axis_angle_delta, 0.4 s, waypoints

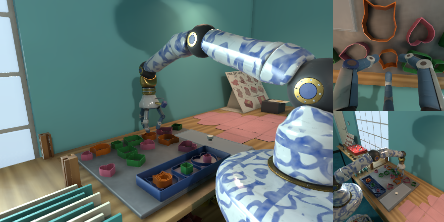R 692 -17 66, 0 0 -100, 35 94 0, 50, tips 0 -32 146, 29 17 147, -29 17 147. Base. Camera -85 477 354, 78 -59 -23, -61 -79 -3

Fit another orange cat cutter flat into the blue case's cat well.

position: 0.2 0.0 0.0; rotation: -0.30 -0.96 -0.01 0.2; thumb: 0.0 0.0 0.0; index: 0.0 0.0 0.0; middle: 0.0 0.0 0.0
